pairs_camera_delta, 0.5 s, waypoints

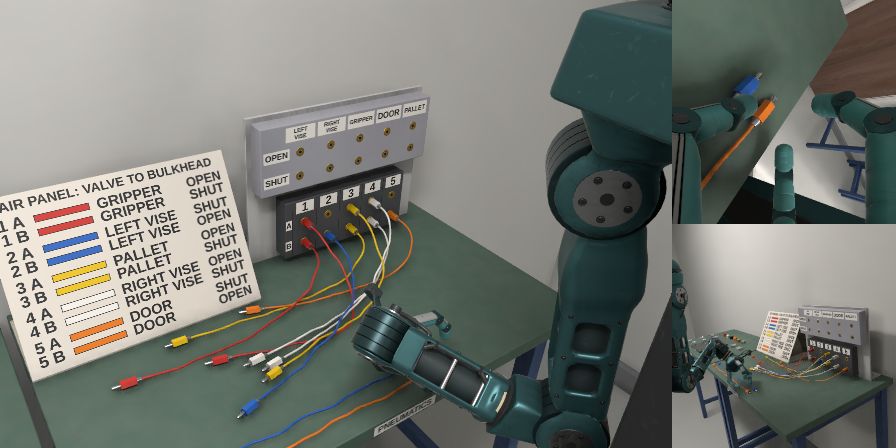R 160 215 1014, 66 27 70, 74 -5 -67, 54, tips 0 -35 153, 31 18 153, -30 17 152. Base. Camera 739, 5 -86 -50

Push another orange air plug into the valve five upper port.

position x=-1 y=+11 z=+3 rotation rx=-0.1 ry=+0.3 rz=+0.3 grip=-4 thumb thumb_x=+0 thumb_y=+3 thumb_z=+0 index index_x=-3 index_y=-2 index_z=+0 middle middle_x=+2 middle_y=-1 middle_z=+0
